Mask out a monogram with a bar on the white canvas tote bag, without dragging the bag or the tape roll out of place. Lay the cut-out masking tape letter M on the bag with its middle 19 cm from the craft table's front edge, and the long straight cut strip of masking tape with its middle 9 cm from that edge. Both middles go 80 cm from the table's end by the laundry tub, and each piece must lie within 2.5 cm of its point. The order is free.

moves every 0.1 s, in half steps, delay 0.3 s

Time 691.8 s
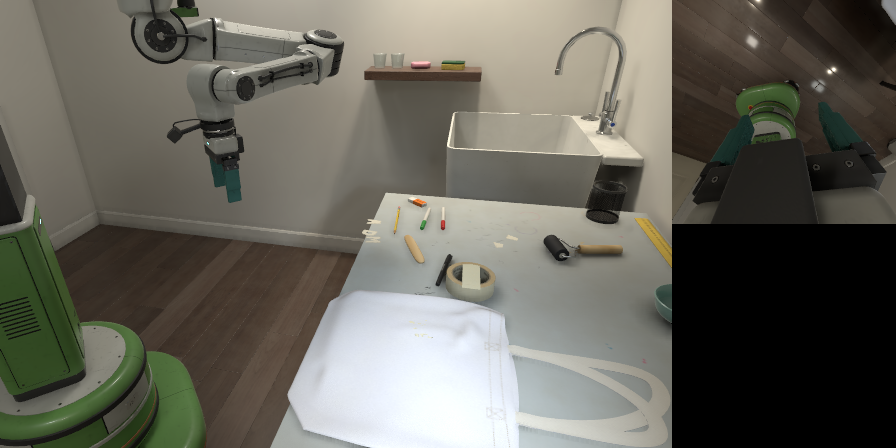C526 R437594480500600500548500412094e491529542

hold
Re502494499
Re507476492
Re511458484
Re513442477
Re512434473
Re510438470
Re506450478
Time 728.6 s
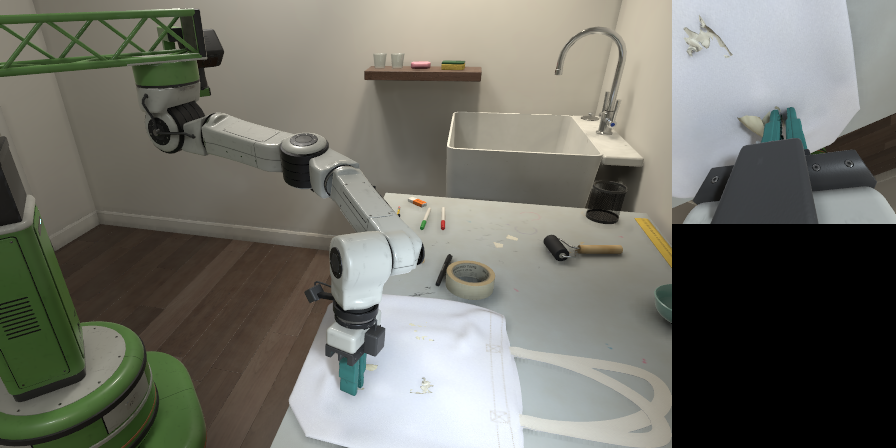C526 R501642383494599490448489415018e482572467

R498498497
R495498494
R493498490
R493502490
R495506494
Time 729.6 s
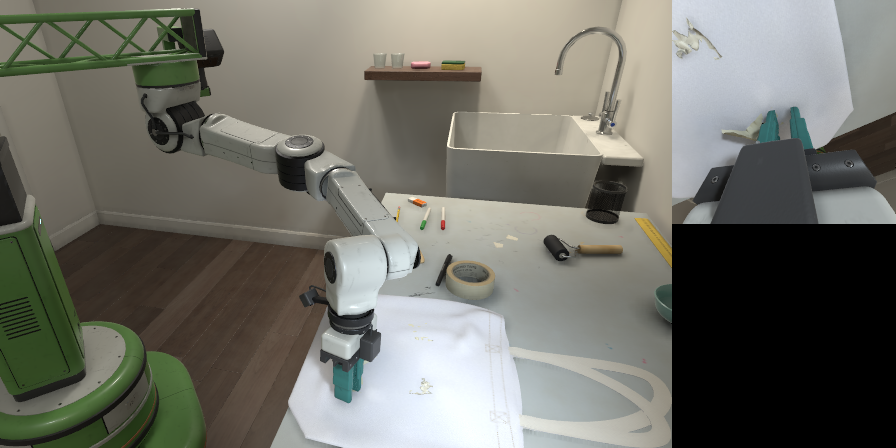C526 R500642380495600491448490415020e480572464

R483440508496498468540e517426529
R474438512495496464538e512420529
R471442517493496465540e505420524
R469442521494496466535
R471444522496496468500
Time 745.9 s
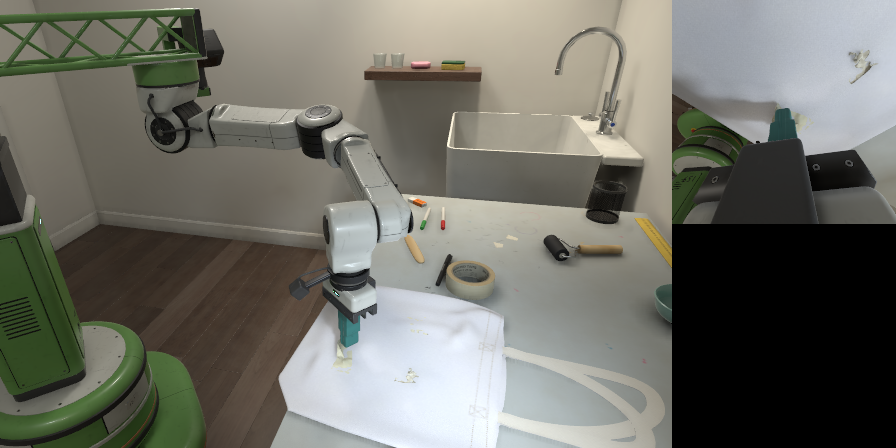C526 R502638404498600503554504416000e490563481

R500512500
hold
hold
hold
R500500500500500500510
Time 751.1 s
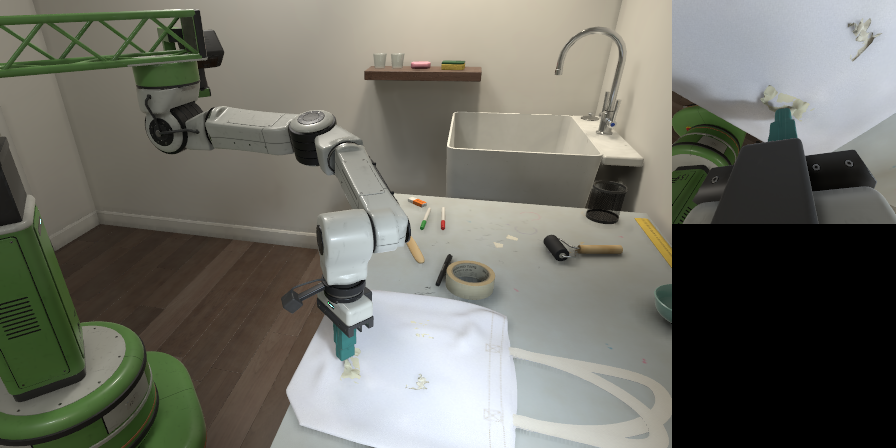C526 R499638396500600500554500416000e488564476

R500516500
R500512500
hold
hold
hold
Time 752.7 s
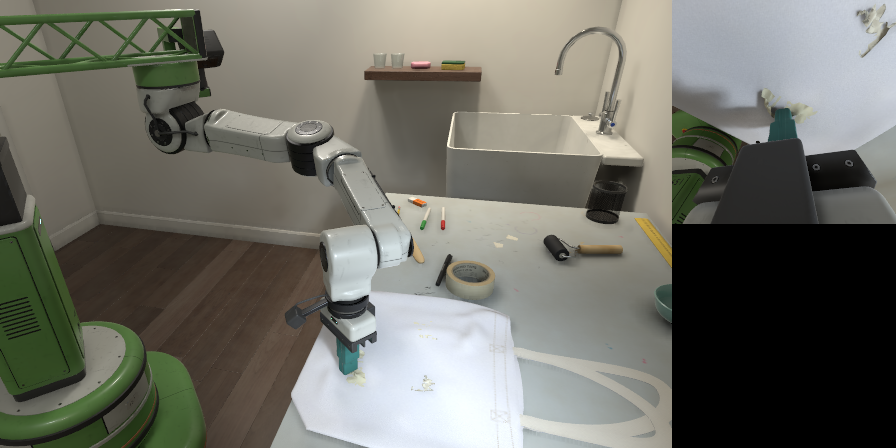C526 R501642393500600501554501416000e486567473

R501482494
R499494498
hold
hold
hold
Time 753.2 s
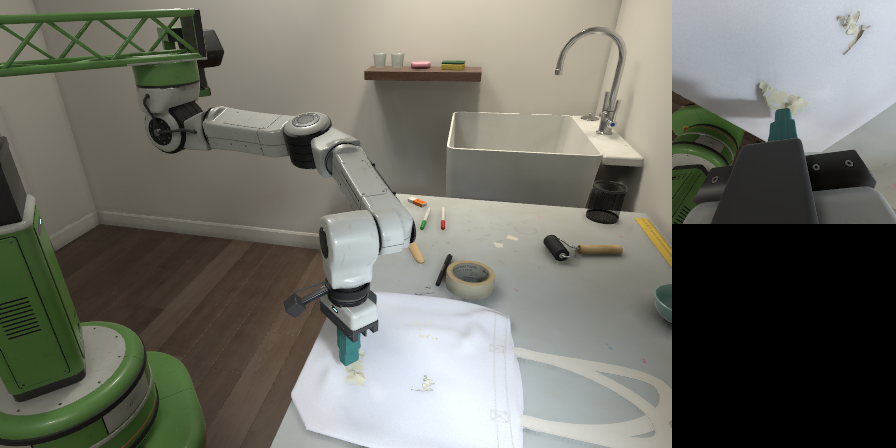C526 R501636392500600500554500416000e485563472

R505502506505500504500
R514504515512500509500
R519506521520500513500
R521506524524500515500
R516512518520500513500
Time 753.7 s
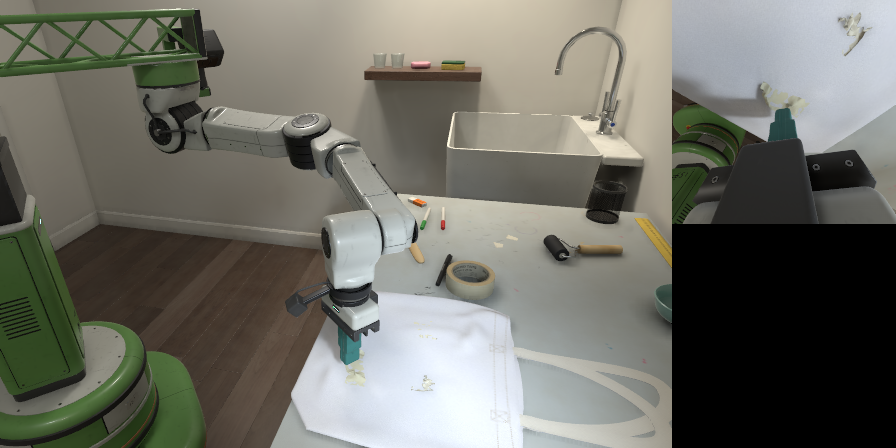C526 R502636393497600504554505416000e485564470

R509518511514500509500
R502522506509500506500
R500522503
R501518502
R502512499500500500510
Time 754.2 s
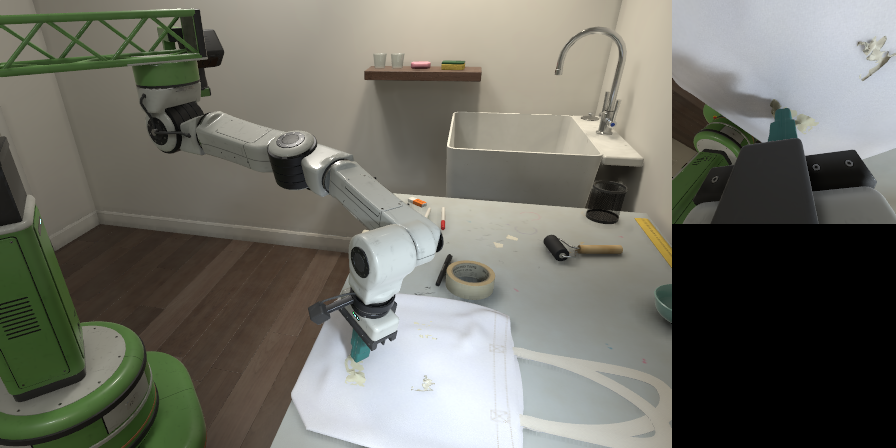C526 R506640397487597520552524418000e477571459

R498504501500500500508
R495500504500500500514
R495500506
R495500506500500500517
R495500506
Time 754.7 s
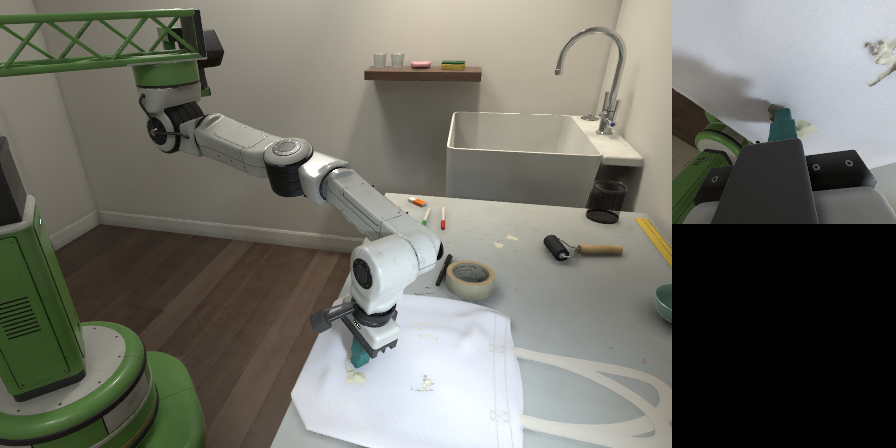C526 R506642398487597520552524418001e477572459

R496500505
R498502504496500495500
R500504503491500492500
R500506503486500491500
R498506501481500489500
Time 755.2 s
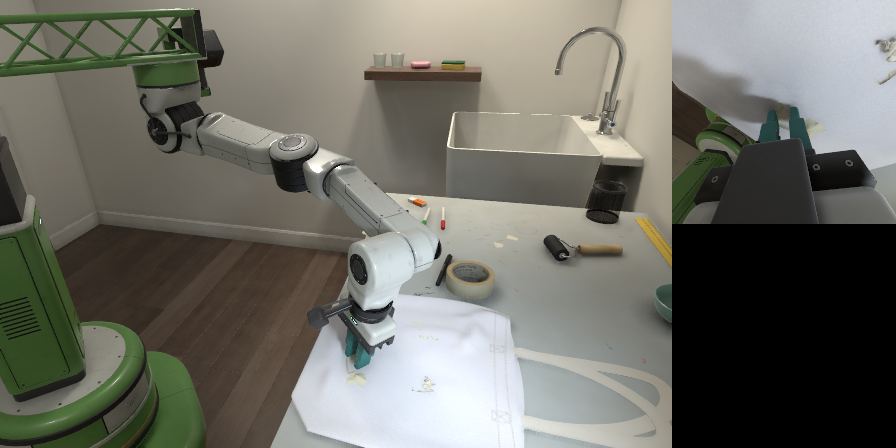C526 R505642399488597519553523418018e480571463

R498508501480500487500e530480553
R500506503481500489500e525482546
R498506501487500493500
R500504500492500496500
R500500500498500497500
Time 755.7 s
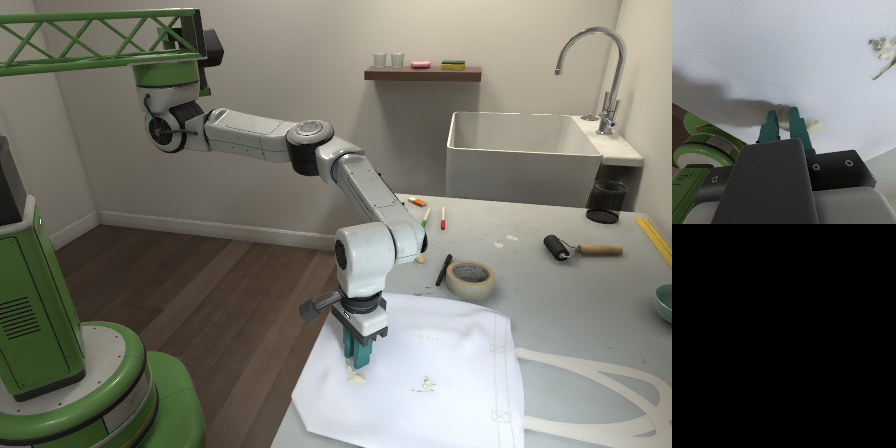C526 R505642399498600504554504416018e487566475

R498496501
R498482501
R500468500
R502464499
R500468500
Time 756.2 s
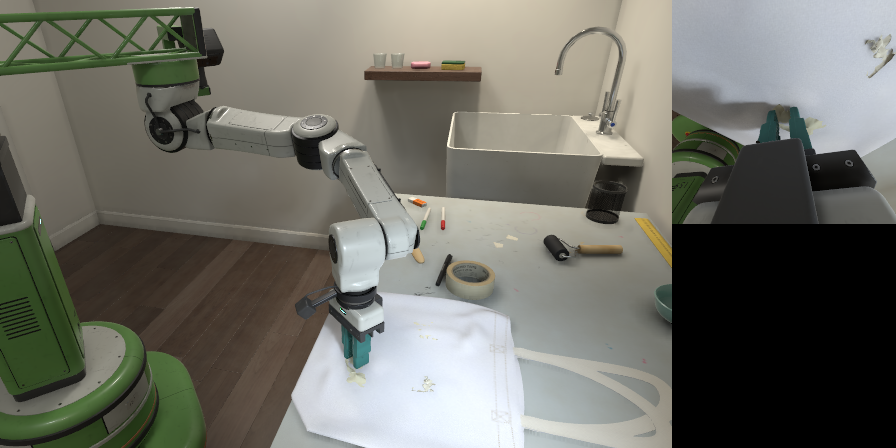C526 R504641399500600500554500416018e489565478

R500480500
hold
hold
hold
R498492501496500498513
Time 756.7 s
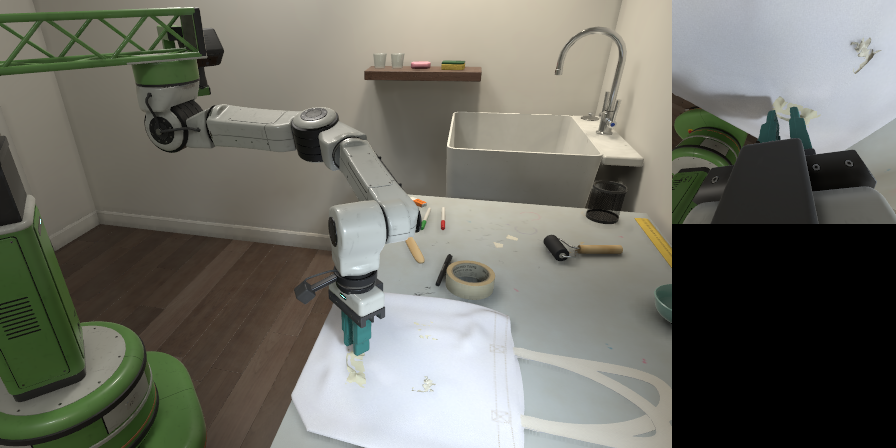C526 R505635399500600501554500416018e489562479

R495482504492500496530
R494468505490498493500
R489458506484498489540e513462543
R483454508479496486540e513452553
R479456511478494484540e511452557
R477458513477492483540e508456557
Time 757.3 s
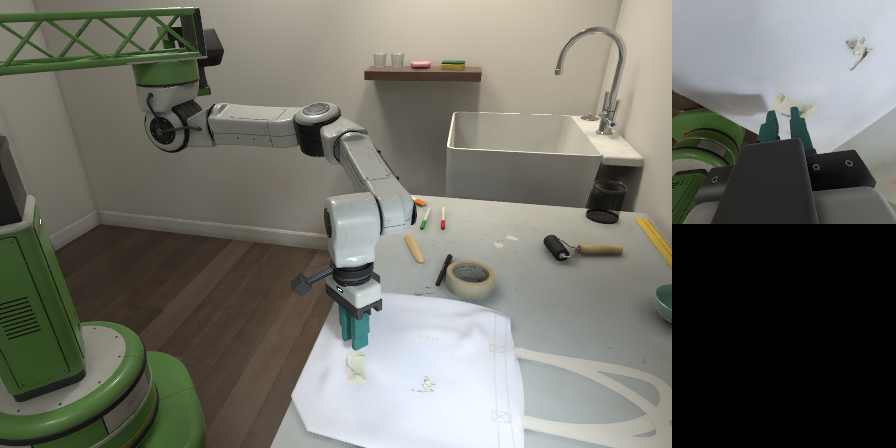C526 R504632400503600496554495416024e491560483

R475460514477492483540
R475460514477492483534
R476462511478494484500
R480472510484494489500
R488482507490496493500
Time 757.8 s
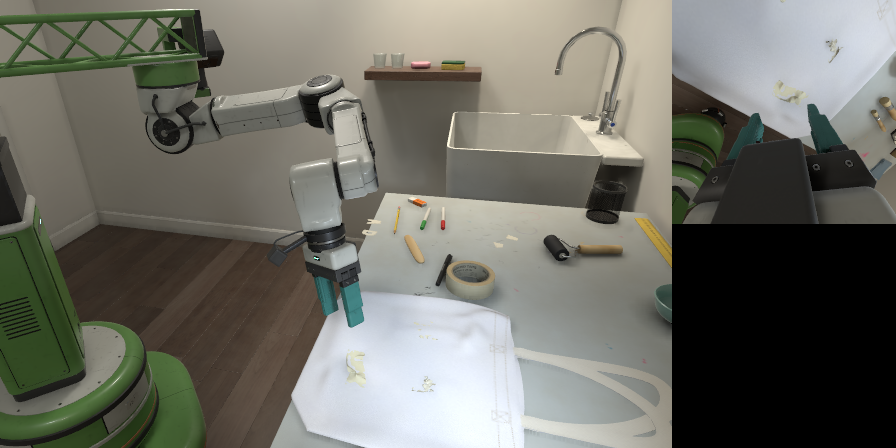C526 R498619403520595474556467424074e493545500

R494492502
hold
R500500500500500500500
hold
hold
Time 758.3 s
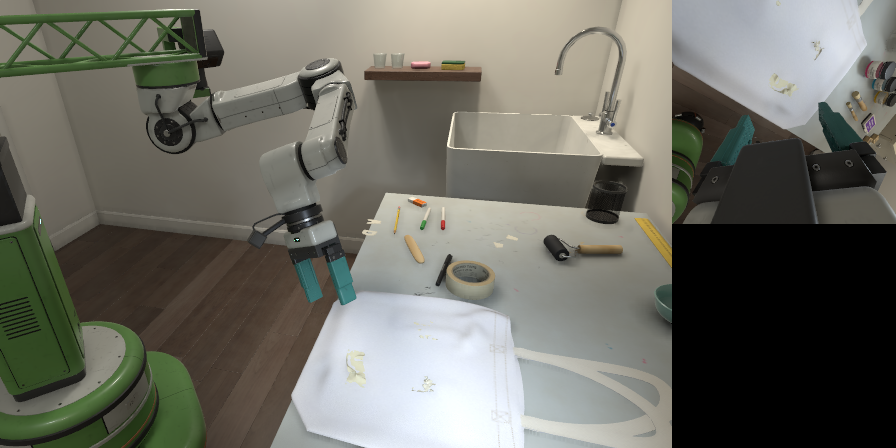C526 R494614405528589465556455430094e493541504

hold
hold
hold
hold
hold
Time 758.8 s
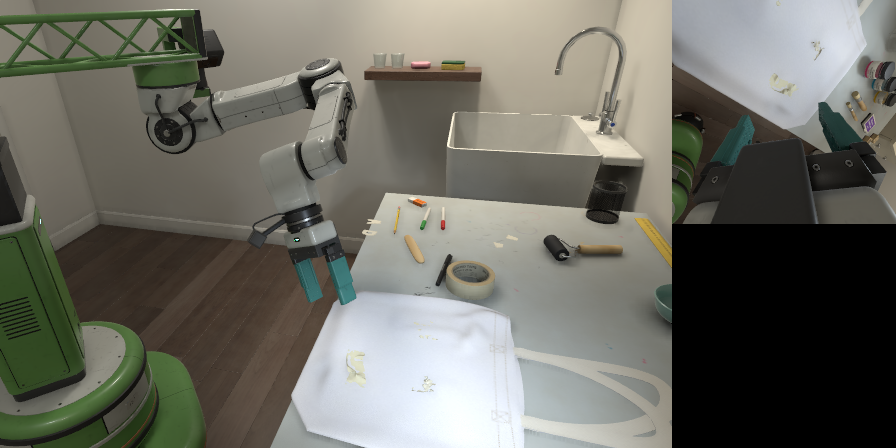C526 R494614405528589465556455430094e493541504

hold
hold
hold
hold
hold
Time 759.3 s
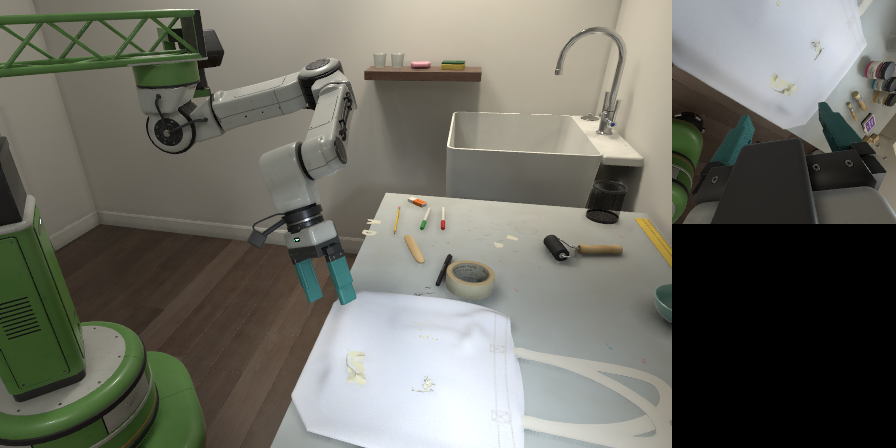C526 R494614405528589465556455430094e493541504

done
